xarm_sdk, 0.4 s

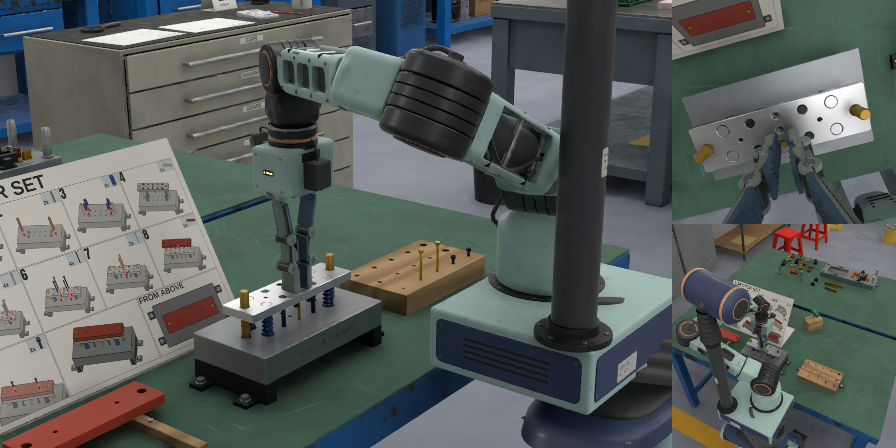R 304 179 949, 0 0 -100, -1 -100 0, 11. Base. Camera -624 1220 1484, 60 -73 -32, -77 -63 -1
arm.set_servo_cartesian([304.1, 179.0, 948.5, 179.8, 0.0, -0.4])
arm.set_gripper_position(70)
base.move(0.0, 0.0, 0.0)

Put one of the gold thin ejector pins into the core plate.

arm.set_servo_cartesian([304.1, 179.2, 953.7, 179.8, 0.0, -0.4])
arm.set_gripper_position(101)
base.move(0.1, 0.1, 0.0)
